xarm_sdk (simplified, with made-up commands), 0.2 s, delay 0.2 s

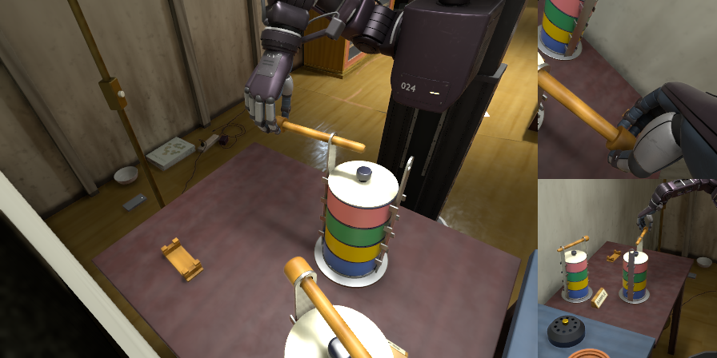R 522 -118 275, -14 1 -99, 99 8 -13, 20, tips 12 22 104, 18 55 105, 3 55 106, -10 50 102, -23 52 92. Base. Camera 882 184 564, -54 -51 -67, -64 77 -7
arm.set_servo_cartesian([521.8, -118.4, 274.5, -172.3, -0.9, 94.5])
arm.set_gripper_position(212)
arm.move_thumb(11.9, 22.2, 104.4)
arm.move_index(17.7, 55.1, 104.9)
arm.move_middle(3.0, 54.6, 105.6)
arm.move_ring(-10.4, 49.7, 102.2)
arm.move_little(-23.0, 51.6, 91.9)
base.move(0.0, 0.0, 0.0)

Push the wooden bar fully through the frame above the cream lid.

arm.set_servo_cartesian([517.4, -113.5, 275.8, -198.1, 0.0, 94.5])
arm.set_gripper_position(53)
arm.move_thumb(13.7, 39.0, 99.4)
arm.move_index(17.3, 45.8, 102.1)
arm.move_middle(2.8, 48.4, 103.3)
arm.move_ring(-10.4, 50.0, 102.2)
arm.move_little(-23.1, 51.6, 92.0)
